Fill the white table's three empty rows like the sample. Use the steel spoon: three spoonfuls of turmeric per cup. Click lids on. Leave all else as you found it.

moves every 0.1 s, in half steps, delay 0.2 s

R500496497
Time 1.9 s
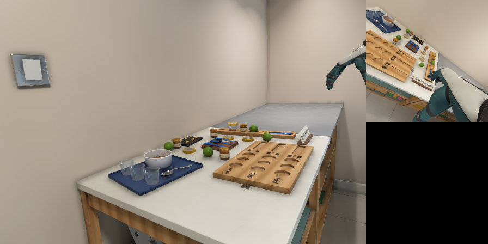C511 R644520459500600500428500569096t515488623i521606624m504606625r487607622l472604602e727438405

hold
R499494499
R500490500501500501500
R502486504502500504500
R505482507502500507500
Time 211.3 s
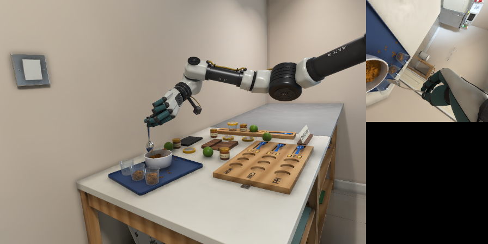C511 R466535438408538489520520404000t514542625i524553625m506554625r490543556l478541551e577510433

R503546497
R505544494507500501500
R507538490516500504500
R509530481526502508500
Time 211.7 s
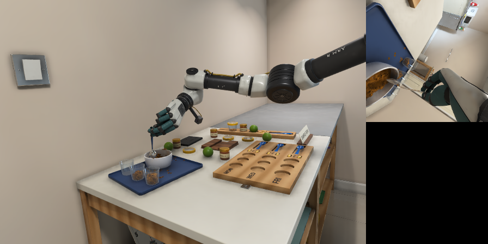C511 R467545439409538487522518404000t514542625i524553625m506554625r490543556l478541551e575512431

R512522473534502510500
R513520471540500513500
R510520474540500513500t502512496m499493497
R509524478540500513500
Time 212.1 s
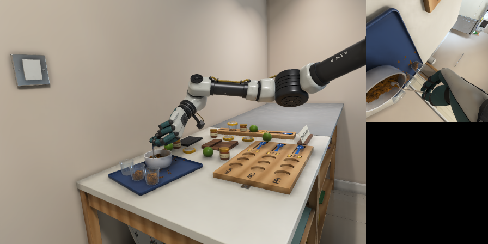C511 R468552435407535495520538410000t514542625i524553625m507555626r490543556l478541551e581516433

R508526480540500513500
R506526484540500513500
R504526487540500513500
R501526499539500511500
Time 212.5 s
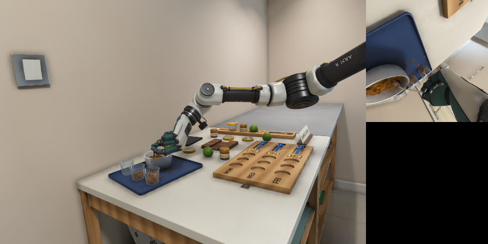C511 R469557432404527504515564424000t514542625i524553625m506554626r490543556l478541551e589519436

R500528506539500511500
R500522506540500513500
R503518497540500513500
R504510490542500514500
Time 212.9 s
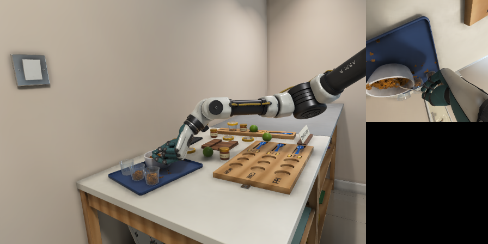C511 R469563432402518509509583445000t514542625i524553625m506554626r490543556l478541551e593527432

R505500486539500514500
R505482486529502510500
R507468487521502506500
R505468488526500508500
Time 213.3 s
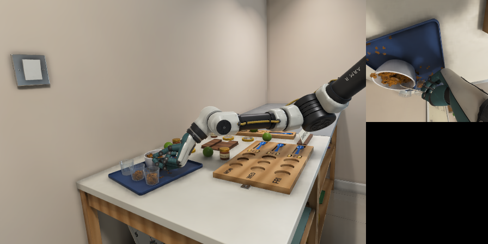C511 R470565431401506512502595469000t515542625i524553625m506554625r490543556l478541551e595535426

R504482490534500510500
R504492490537500513500
R503494491534500513500
R503494494523500508500
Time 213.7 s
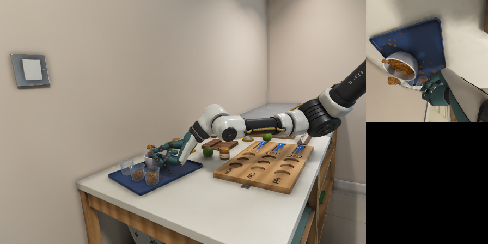C511 R470560429401498513496599489000t515542625i524553625m506554625r490543556l478541551e597539423

R503496497
hold
hold
hold
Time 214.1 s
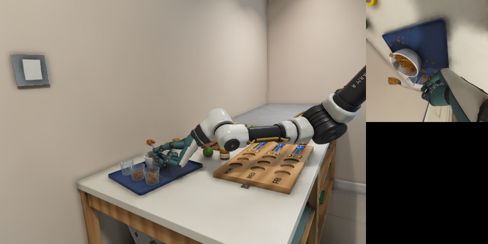C511 R471559428401492512492600502000t515542625i524553625m506554625r490543556l478541551e598543419

hold
hold
R516492477501504501500
R531488452501508501500
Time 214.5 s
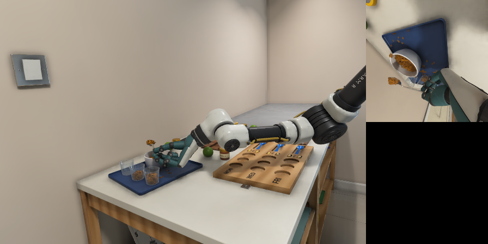C511 R471559428401492512492600502000t515542625i524553625m506554625r490543556l478541551e598543418

R538488432500512500500
R533486424500514500500
R514488420500520500500
R490490423500526500500
